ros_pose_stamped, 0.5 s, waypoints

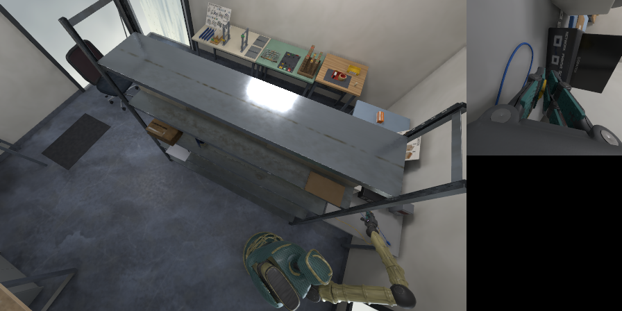R 926 -174 79, 82 27 -51, 52 0 85, 10. Base. Camera -221 441 1776, 26 33 -91, 80 -60 2
pose: {position: {x: 0.9262, y: -0.1735, z: 0.0792}, orientation: {x: 0.566, y: 0.657, z: 0.425, w: 0.258}}
gripper: {position: 0.0099}
base: {forward: 0.0000, left: 0.0000, turn_left: 0.000}

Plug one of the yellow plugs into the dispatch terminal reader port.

pose: {position: {x: 0.9948, y: -0.2269, z: 0.0643}, orientation: {x: 0.497, y: 0.540, z: 0.491, w: 0.468}}
gripper: {position: 0.0000}
base: {forward: -0.0001, left: 0.0000, turn_left: -0.001}
